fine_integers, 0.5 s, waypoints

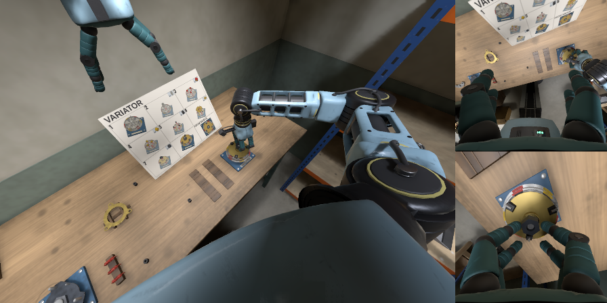R 434 -268 94, -2 -9 -100, 99 -13 0, 29, tips 19 -22 131, 19 23 131, -19 23 131, -19 -23 131. L 472 -4 454, 0 0 -100, 0 -100 0, 112, tips 19 66 131, 19 -66 131, -19 -66 131, -19 66 131. Base. Camera 117 -34 619, 49 -25 -83, -45 -89 0
43401,-26796,9393,23189,20349,-1061,2885,1857,-2239,13109,1857,2266,13107,-1857,2263,13101,-1857,-2295,13099,47235,-378,45403,-31394,0,27,11170,1857,6610,13104,1857,-6608,13104,-1857,-6608,13104,-1857,6613,13102,0,0,0

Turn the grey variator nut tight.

42953,-26733,9436,25398,17689,-1136,733,1861,-1223,12843,1857,776,12722,-1857,790,12697,-1857,-822,12696,47239,-383,45403,-31391,0,9,11170,1857,6610,13104,1857,-6608,13104,-1857,-6608,13104,-1857,6613,13102,-11,-13,-3
